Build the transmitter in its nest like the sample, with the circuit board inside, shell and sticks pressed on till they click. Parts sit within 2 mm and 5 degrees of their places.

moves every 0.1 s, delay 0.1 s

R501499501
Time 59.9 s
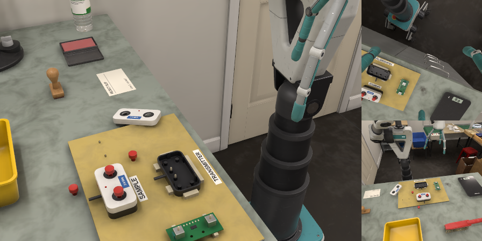C538 R555580374500600500530500405175t500404700i583548700m417548700e500517444

R496503499500502500500t500506500i495497500m505497500
R487508496500506500500t500512500i490494500m510494500
R474517491500513500500t500511500i490494500m510494500
R462525487500519500500t500511500i491495500m509495500
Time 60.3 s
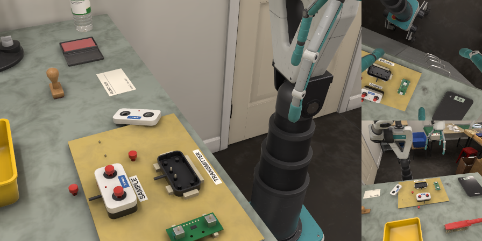C538 R551582373500600500525500403156t500415700i573542700m427542700e498518444

R453532484500523500500t500511500i490495500m510495500
R450535483500524500500t500511500i491495500m509495500
R449537483500524501500t500511500i491495500m509495500e483517504
R449538483500525501500t500511500i491494500m509494500e485517503
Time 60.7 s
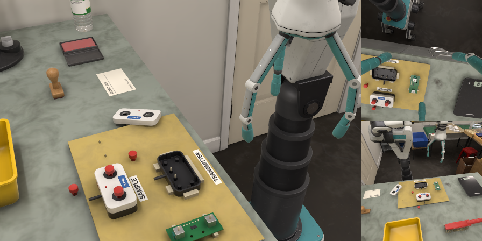C538 R535593367501600501498501400128t500430700i561536700m439536700e492524445

R449539483500525501500t500511500i491494500m509494500
R449540483499525501500t500511500i490494500m510494500
R449543483499524501500t500511500i490495500m510495500
R449545483499524501500t500511500i490495500m510495500
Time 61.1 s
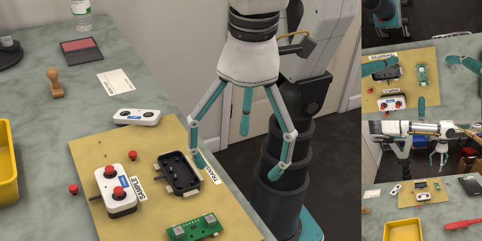C538 R518607361500600500469501405098t500446700i548528700m452528700e488531445

R451548483500523501500t500512500i490494500m510494500
R454550484500522501500t500512500i490494500m510494500
R463548488500518501500t500512500i490494500m510494500
R475541492499513501500t500512500i489494500m511494500
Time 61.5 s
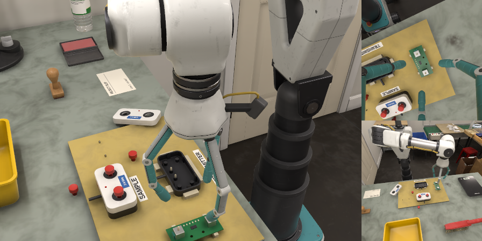C538 R502624356500600501446501416067t500462700i536521700m464521700e485542443

R487528496t500506500i491495500m509495500
Rt500504500i495497500m505497500
Rt500505499i496497499m504497499
R501500500500500500500t500501500i499499500m501499500
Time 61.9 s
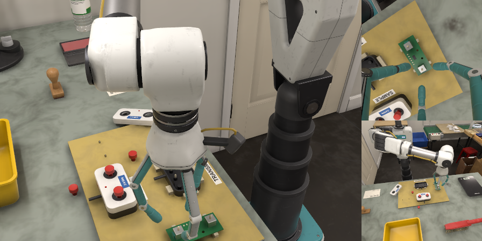C538 R498631355500600500441500419048t500470700i527515700m473515700e484546442

Rt500499500
hold
R502499501
R502500501t500504500i496498500m504498500
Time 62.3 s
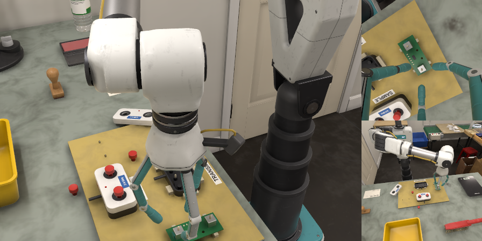C538 R498631354500600501441500419048t500470700i527515700m473515700e484546442

R502506501t500505500i495497500m505497500
R502512501t500505500i495497500m505497500
R502517501499500500500t500505500i495497500m505497500e500506498
R501516500t500505500i495497500m505497500e499507499
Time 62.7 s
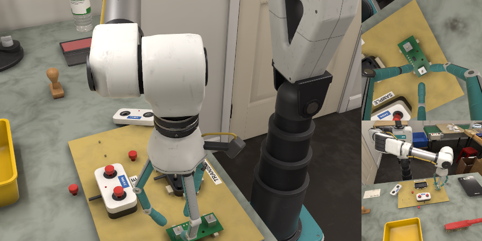C538 R498635355500600500441500419034t500476700i520511700m480511700e484548442

R501513500t500505500i495497500m505497500
R501509500t500505500i495497500m505497500
Rt500505500i495497500m505497500
Rt500505500i495497500m505497500
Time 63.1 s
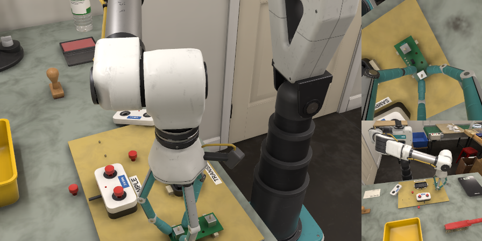C538 R498639354500600500441500419020t500483700i514508700m486508700e484549441

Rt500505500i495497500m505497500
Rt500501500i499500500m501500500
Rt500504498i494497497m507496497
Rt500509497i489494495m512493495
Rt500507497i492495496m509494496
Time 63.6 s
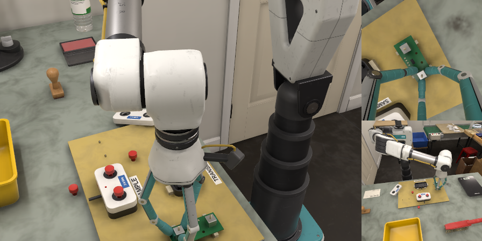C538 R498639354500600500441500419015t500485699i511506699m488507700e484549441

Rt500506498
Ri493496498
R501499501
R502498501
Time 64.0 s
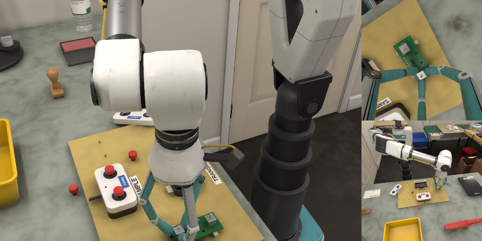C538 R498639354500600500441500419014t500486699i511506699m488507700e484549441

hold
hold
R501499501
hold
hold
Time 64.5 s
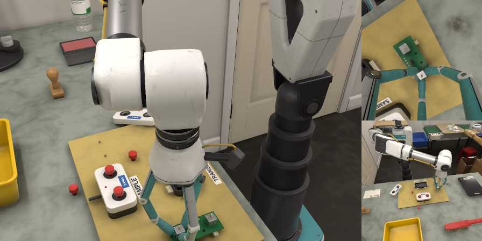C538 R498639355500600500441500419014t500486699i511506699m488507700e484549442

R501497501500501500500
R501488502500502500500m508493497
R501478505500505500500
R500472518500518500500
R499472532500532500500
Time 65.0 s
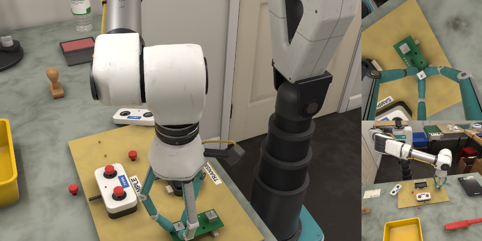C538 R499635356500600500438500421014t500485699i511506699m488507700e483546444

R497479544500544500500e481467537
R497486549500548500500e481469540
R497493550500550500500e483472540
R498497550500550499500t500508498i491495497m510492496e484476540
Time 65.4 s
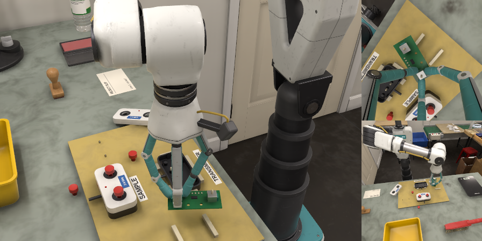C538 R497628369499600499409499459014t500485699i511506699m488507700e476535456

R497500549500550499500i490495496m511492495
R498503549500550499500t500509497i490494496
R498506549500550499500i491495497m510492496
R498509547500549499500i490495496m511492495e494481534
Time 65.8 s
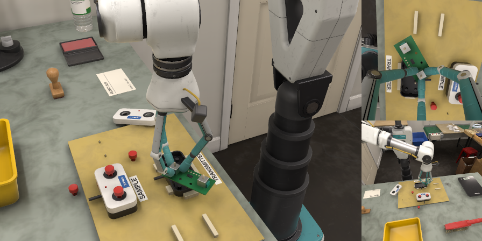C538 R496629386499600499401500516014t500485699i510506699m488506699e472527470

R498512539500541499500
R499513528501530499500i490494496
R501510515501517500500t500507498i492495497m510493496
R501505506t500506498i494496498m508494497
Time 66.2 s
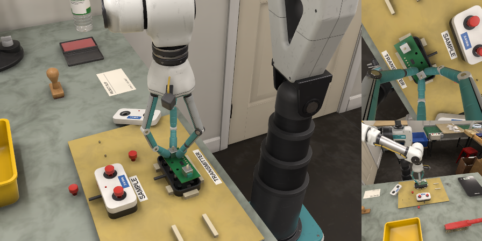C538 R495633399500600499418501557014t500486699i510506699m488506699e471523477

R501501501
hold
hold
hold
hold
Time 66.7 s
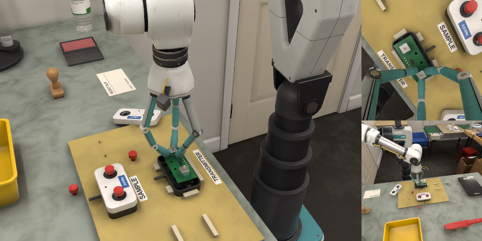C538 R495634400500600499420500560014t500485699i510506699m488506699e471523477

R502500498
hold
hold
hold
hold
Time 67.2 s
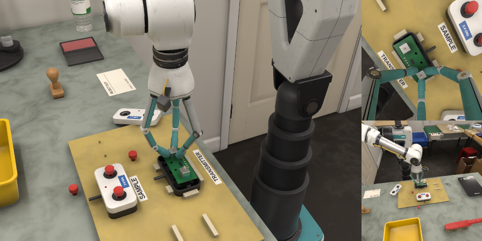C538 R495634399500600499420500560014t500485699i510506699m488506699e471523477

R500502500499499500500
R500505500498498500500
R499507500
R500507500499498500500
R501507500
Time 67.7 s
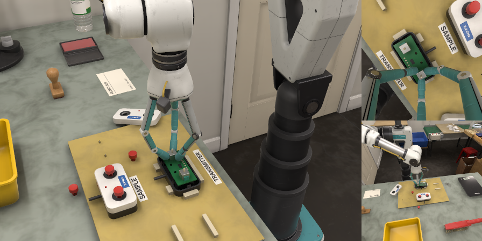C538 R495636399500600497419501559014t500485699i510506699m488506699e470524477

R502506499
R502506499
R501505499
hold
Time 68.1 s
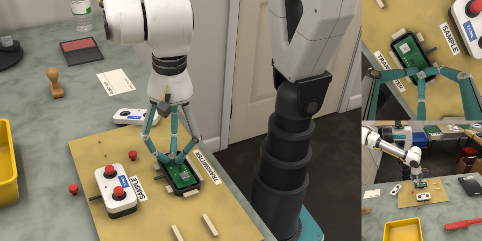C538 R495638399500600498419501558014t500485699i510506699m488506699e470525477

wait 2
R501501499t500504499i497498499m504496499
R501502499t500501500i499500500m500500501
R501501499t500499500i501501500m499501500
R501499499t500498500i502501500m499501500
R501498499t500498500i503501500m498501500
R501496499t500497500i504502500m497501500
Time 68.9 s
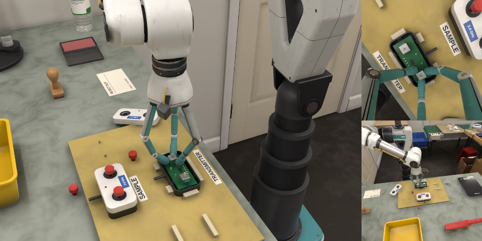C538 R495638399500600498419501558017t500483699i511506699m486507700e470526477

R501493499t500492500i512507501m492505500
R501489500t500487500i517510500m489507500
R500482502t500484500i520512500m486509500
R498477506499501499500t500483500i521513500m486509500
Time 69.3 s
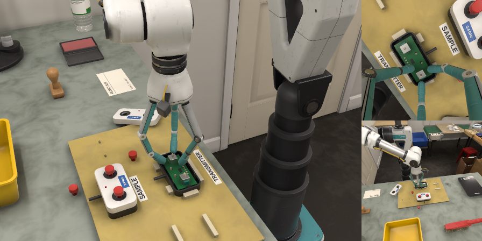C538 R495636399500600497419501558044t500471699i525514699m476514700e470524478

R489476521498502499500t500484500i514508500m485509500e496488535
R480480537497504498500t500484500i511507500m485508500e491490555
R473487551496505498500t500484500i511506500m485508500e488496570
R470493557495505497500i509505500m489506500e488504576
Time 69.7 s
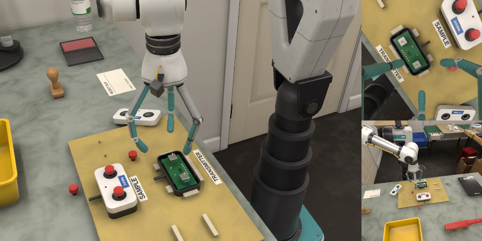C538 R490629407501600495420504560089t500448700i544526699m457525700e468521493

R469499558495505497500e490510578
R469503557496505497500e494513577
R469508556496505497500e497520574
R472511553496505497500e501522570
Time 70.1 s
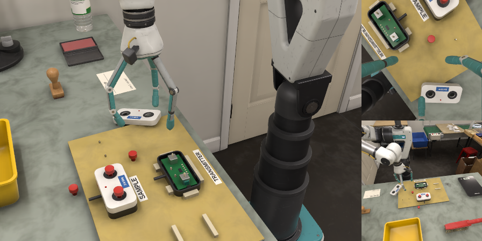C538 R479629426504599488424511565106t500441700i551529699m449529700e465524519

R477514543497504497500
R484514530498503498500
R492511515
R497506505500501500500
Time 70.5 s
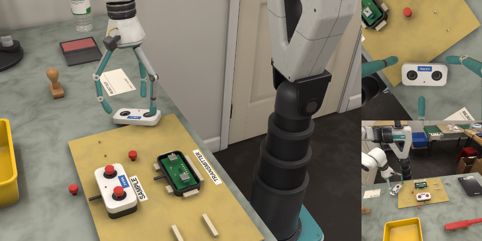C538 R472633440507598484428516567106t500441700i551529699m449529700e466531535

hold
hold
R502499499
hold
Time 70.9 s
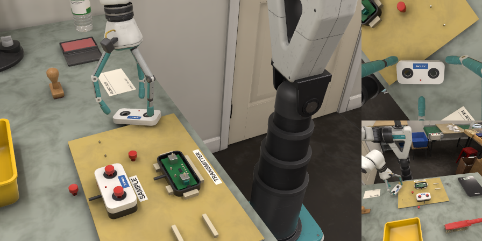C538 R471635440507598484428516568106t500441700i551529699m449529700e466531535

R502502498t500506500i495497500m504498500
R502508496501501500500t500511500i490494500m509495500
R503514495501501499500t500511500i490494500m510494500
R503517494t500503500i496498500m504498500
R503515496t500508499i490495499m509495499
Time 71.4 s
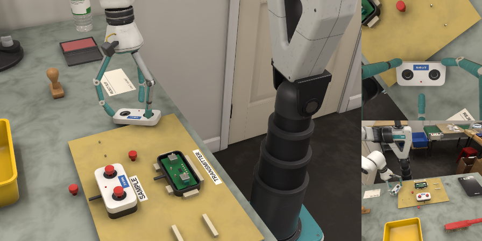C538 R471638439507599485429516569084t500452700i542524699m458524700e464533532

R502512497t500501500i499500500m501499500
R502507498t500506500i494496500m507496499
Rt500498501i503502501m499501500
Rt500498500
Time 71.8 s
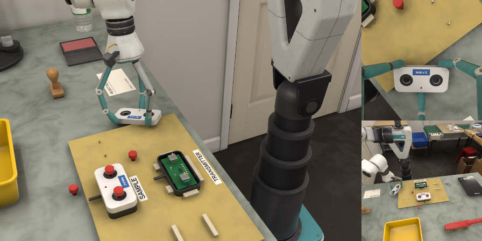C538 R472642439508599485429516569075t500456699i537521699m461522699e463534531

Rt500497500m498501500
Rt500499500
Rm499500500
Rm506497500
R501499499m503499502
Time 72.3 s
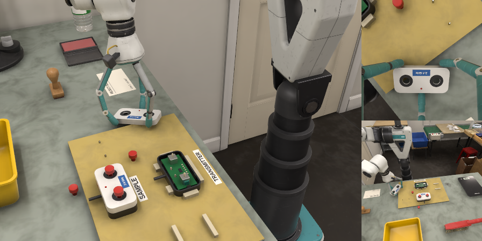C538 R472642439507599485429516569080t500453700i540523700m461523699e463534531

Rm503499502
Rm503498502
hold
Rm503497501
Rm504497501
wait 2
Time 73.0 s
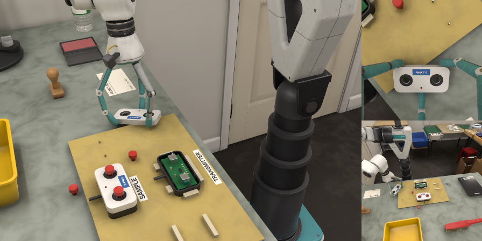C538 R472642439508599485429516569078t500453700i541523700m463521703e463534531

hold
R502488498500499500500e503494504
R503477496500496501500
R509465486500483504500
R516463476500468506500
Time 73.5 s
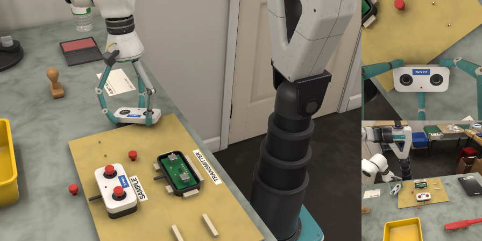C538 R472638438507599485427516567078t500453700i541523700m463521703e464531530

R522468467501456508500e498489469
R523477463501451508500e497491461
R524484462501450508500
R524489462501449507500
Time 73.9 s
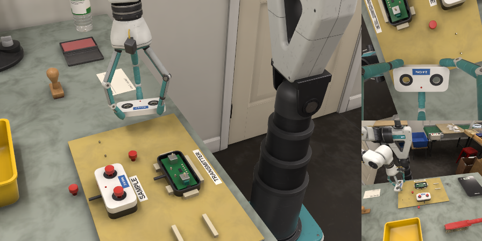C538 R478628428505599489403508524078t500453700i541523700m463521703e464527517

R524493463501449506500
R524496463501449506500e497506456
R524498463501449506500e499506455
R525499463501449506500e501507454
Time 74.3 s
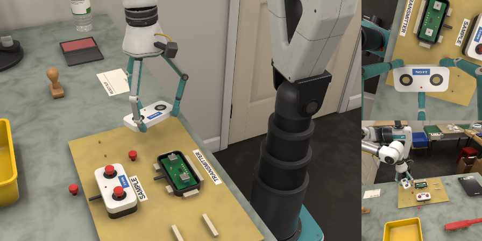C538 R486626416504600493406501466078t500453700i541523700m463521703e463529502

R525501463502448505500e501511455
R524502462502448504500e503513454
R524505462502448503500e505516452
R524507463502450503500e507515454
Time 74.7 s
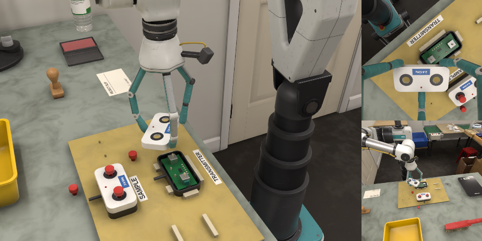C538 R494626404502600496442498419078t500453700i541523700m463521703e464532485

R520511470502458503500
R515511478502469502500
R509509487501482501500
hold
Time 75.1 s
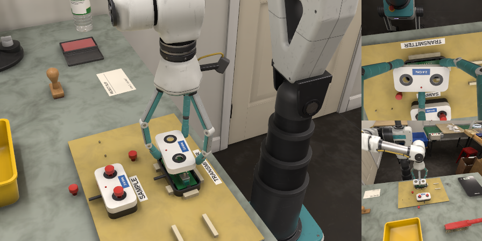C538 R500630394500600499485499401078t500453700i541523700m463521703e466537474

hold
hold
hold
R502503500500500502500
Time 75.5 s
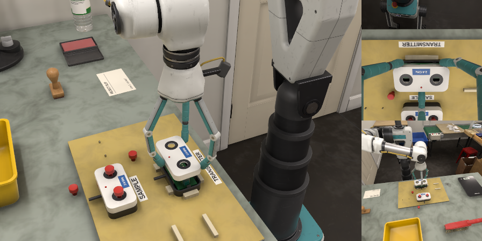C538 R500631393500600499489499401078t500453700i541523700m463521703e466537474

R503508499500500503500
R504511499500500503500
R503511499
R501510500
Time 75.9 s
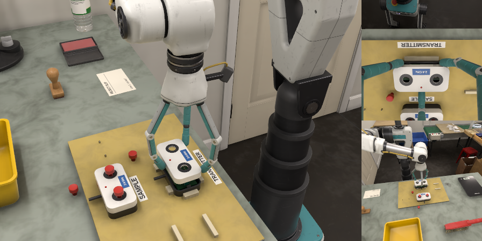C538 R500634393497600499489499401078t500453700i541523700m463521703e467538472

R501508500
R501507499
R502506499
hold
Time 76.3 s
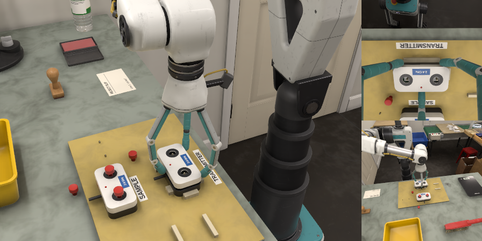C538 R500637393497600499489499401078t500453700i541523700m463521703e466539471

hold
hold
R501501500m502498500
R502502500m501499500
R502500500t500499500i501500500m499500500
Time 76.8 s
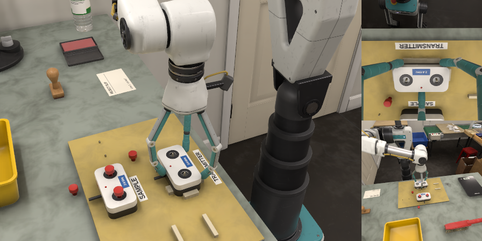C538 R500637393497600499489499401079t500453700i541523700m463521703e466539471

R502498500t500498500i501501500m499501500
R501496499t500497500i502501500m498501500
R501494499t500497500i503502500m498501500
R501491499t500496500i504502500m496502499
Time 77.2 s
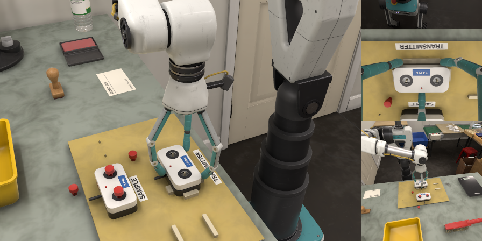C538 R501637394497600499489499401084t500450700i543524700m461523703e466539471

R500488499t500498500i502501500m494503498
R496487497t500501500i499500500m495503498
R490487495501500499500i499500500m498501498
R485493493501500498500
